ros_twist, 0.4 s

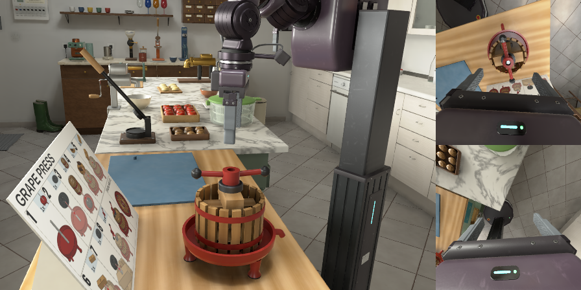R 422 -206 395, 0 0 -100, 0 -100 0, 110. L -141 615 295, 0 0 -100, -66 76 0, 110. Base. Camera -675 1121 500, 72 -63 -31, -65 -76 3

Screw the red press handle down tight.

finished: true
